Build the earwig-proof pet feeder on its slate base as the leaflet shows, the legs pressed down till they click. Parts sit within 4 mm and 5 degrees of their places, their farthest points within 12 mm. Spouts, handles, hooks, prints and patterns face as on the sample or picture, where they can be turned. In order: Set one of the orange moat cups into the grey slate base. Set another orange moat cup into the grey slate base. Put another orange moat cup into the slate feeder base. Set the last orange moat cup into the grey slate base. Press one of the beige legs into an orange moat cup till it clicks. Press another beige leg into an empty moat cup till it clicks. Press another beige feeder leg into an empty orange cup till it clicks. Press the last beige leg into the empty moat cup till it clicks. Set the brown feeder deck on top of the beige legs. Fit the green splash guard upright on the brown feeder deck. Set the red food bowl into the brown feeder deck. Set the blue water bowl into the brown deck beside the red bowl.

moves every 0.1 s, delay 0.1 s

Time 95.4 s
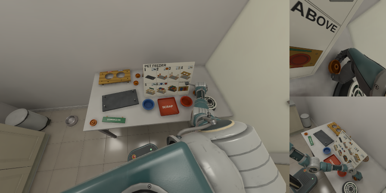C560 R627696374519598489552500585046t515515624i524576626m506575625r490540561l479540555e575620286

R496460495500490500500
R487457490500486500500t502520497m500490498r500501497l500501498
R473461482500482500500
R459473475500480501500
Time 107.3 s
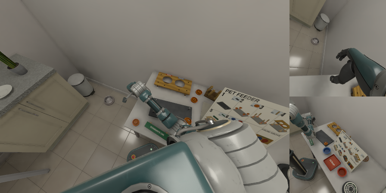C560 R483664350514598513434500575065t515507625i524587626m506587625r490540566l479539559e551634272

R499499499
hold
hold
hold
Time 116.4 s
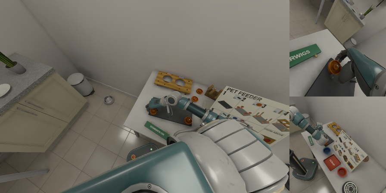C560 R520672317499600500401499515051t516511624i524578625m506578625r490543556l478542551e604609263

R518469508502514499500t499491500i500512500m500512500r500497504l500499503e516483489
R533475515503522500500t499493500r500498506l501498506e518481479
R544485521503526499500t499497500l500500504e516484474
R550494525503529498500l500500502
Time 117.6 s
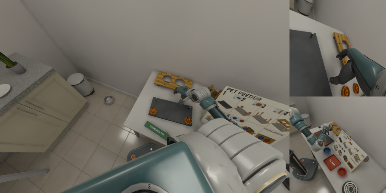C560 R571661340512599505460500592072t515503624i524590625m507590625r490540566l479540559e607607241

R555504511501529496500
R555506509501529496500
R554508508500529496500
R549513507499526496500
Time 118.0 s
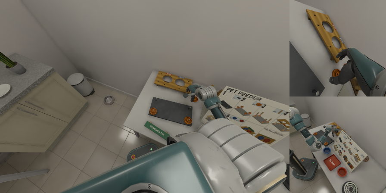C560 R594663345517598500499500600072t515503624i524590625m507590625r490540566l478539559e601613240

R540517506499522496500
R523521504499515497500
R508521501500508498500
R499514500500503499500
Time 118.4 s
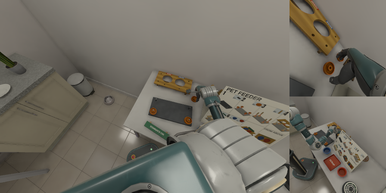C560 R608670347520598494526501597072t515503624i524590625m507590625r490540566l478539559e596618244

R498505499
hold
R499500499
hold
hold
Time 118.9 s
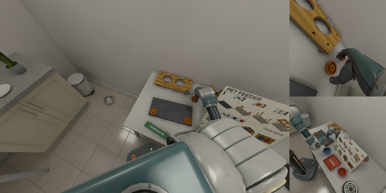C560 R608672347521598494528500596072t515503624i524590625m507590625r490540566l478539559e594620244

R500506498t500502500i500497500m500497500
R500511497t500505500i500495500m500495500
R500514497i500495500
R500511499t500505500i500495500m500495500
R499508499t500504500i500495500m500495500
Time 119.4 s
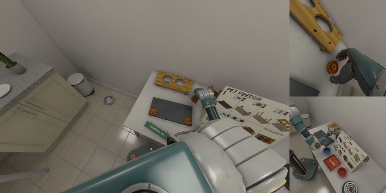C560 R609676347521598494528500596064t515507624i524586625m507586626r490540566l478539559e593621244

R499505499t500504500i500495500m500495500
R499502499500501501500t500504500i500495500m500495500
Rt500504500i500495500m500495500
R499499500500500500500t500504500i500495500m500495500
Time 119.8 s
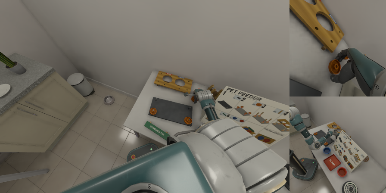C560 R609678347520598493528501596054t515511624i524580625m506580626r490540566l478539559e592621244

Rt500504500i500495500m500494500
Rt500499500i499500500m500494500
Rt500501500i499499500m500499500
Rt500509499i499496499m500497498r500500499l501500499
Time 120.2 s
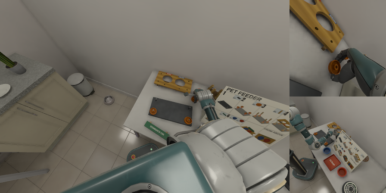C560 R609678347520598493528501596049t515512625i524577626m506575626r490540566l478539559e592621244

Rt501518498i500492499m500495498r500500497l501500497
Rt501521497i499491499m500492498
Rr500500497
Rt501520496i499489498m499490497r500500497l501501497
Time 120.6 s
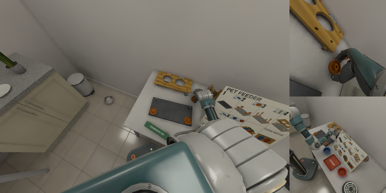C560 R609678347520598493528501596046t515514624i524576625m507575625r490540564l479539557e592621244

R499495499t501519497
R499486499r500500497
R493478499500496500500t502520497r500501497l500500498
R481474498500490500500
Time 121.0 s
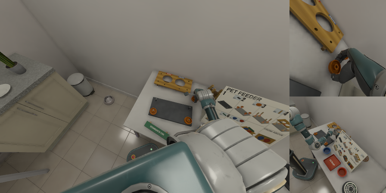C560 R609676347520598493528501596046t515514624i524576625m506575625r490540561l479540554e592621244

R468476497500486500500
R458482496500483501500r500501498l500501498
R453487496500481501500
R452490496500481500500e510491499
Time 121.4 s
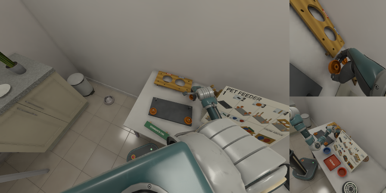C560 R598667346521598497511501599046t515514624i524576625m506575625r490541558l479540553e596618242

R452492496500481500500m500491498r500501498l500501499e510492502
R452493496500481501500
R452493496500481501500
R452492496500481501500
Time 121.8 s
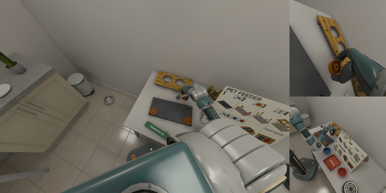C560 R579664345521598502484501599046t515514624i524576625m506575625r490542556l478541551e599615242

R452492496500481501500
R452493496500481501500
R452493496500481500500
R451493496499481500500
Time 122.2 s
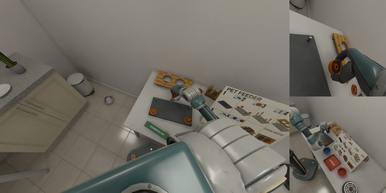C560 R560661343519598507459501591046t515514624i524576625m506575625r490542556l478542551e601614246

R452493496499481501500
R452493496500481501500
R454496496500481501500
R456499496500482501500
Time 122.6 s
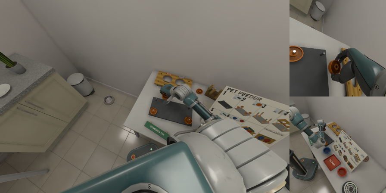C560 R541659342516598511437501577046t515514624i524576625m506575625r490542556l478542551e601614255

R466506497500486501500
R479512498500492500500
R491513498500496500500
hold
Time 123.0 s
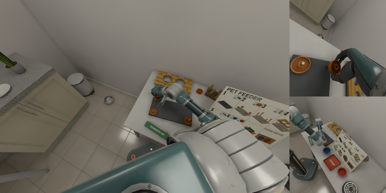C560 R527661341513598514423501564046t515514624i524576625m506575625r490542556l478542551e598615262

hold
hold
R499500499
hold
R499502499
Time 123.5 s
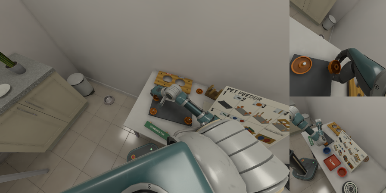C560 R527663341513598514422501563046t515514624i524576625m506575625r490542556l478542551e597616262

R499503499
R499505498
R499506498
R500509498
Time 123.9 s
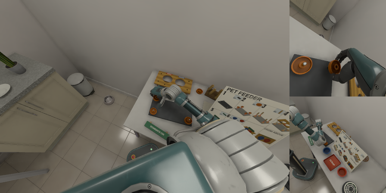C560 R527664341513598514422501563046t515514624i524576625m506575625r490542556l478542551e597616262

R500511499
R500513499
R499514499
R499513499
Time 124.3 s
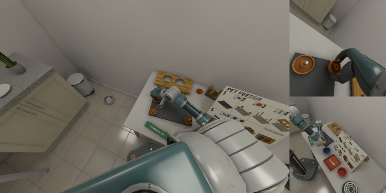C560 R527668341513598514422501563046t515514624i524576625m506575625r490542556l478542551e596617261

R499512499
R499508499
R500505498
R500502499
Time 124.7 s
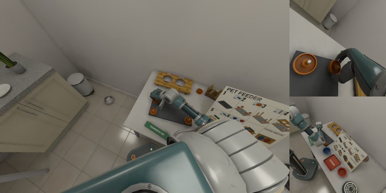C560 R527673341513598514422501563046t515514624i524576625m506575625r490542556l478542551e595618260

hold
hold
hold
R499500498t501510499i499494499m500495499
Rt500501500i500499500m500499500
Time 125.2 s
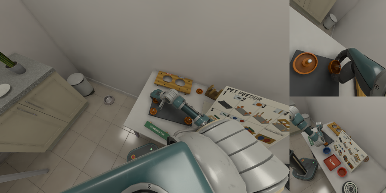C560 R527674341513598514422501563046t515514624i524576625m506575625r490542556l478542551e595618260

R499501499t500499500i500501500m500501500
R499499499t500499500i500502500m500502500
R500490499t500499500i500503500m500503500
R501480499500501500500t500498500i500503500m500503500
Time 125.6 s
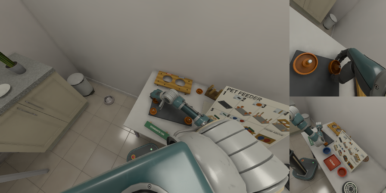C560 R527674340513598514422501563050t515512624i524578625m506577625r490542556l478542551e594619260

R509471504500506501500t500493500i500508500m500509500r500500503l500499503e505496499
R518470508500512500500t500490500i500511500m500512500r500499504e504497496
R528476513500517500500t500493500r500498507l501498506
R535486516500520500500l500499503
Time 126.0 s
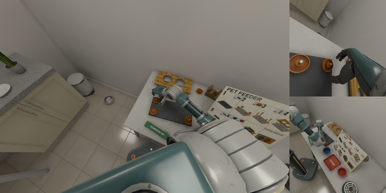C560 R532664343514598513429501571067t515505625i524587625m506587626r490542559l478541553e596617259

R539495518500521500500r500500504
R540498518500521499500m500501500r500500502l500500502
R540499519500520499500r500500502
R540500518500520499500r500500502
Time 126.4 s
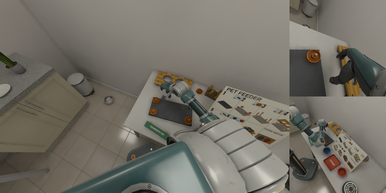C560 R547661350517598508452501588072t515503624i524590625m506590625r490541564l478540557e596618257

R540501518501521499500l500500502
R540501517501521499500
R541501516500521499500
R541501515500520499500l501500501
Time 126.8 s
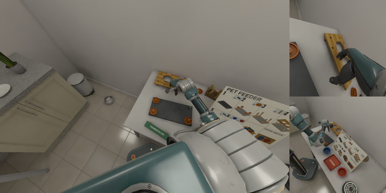C560 R564662358519598503479501598072t515503624i524590625m506590625r490541566l478539559e594619258

R542501513500520499500
R542501512500520500500
R543501510501521500500
R543501508501521499500
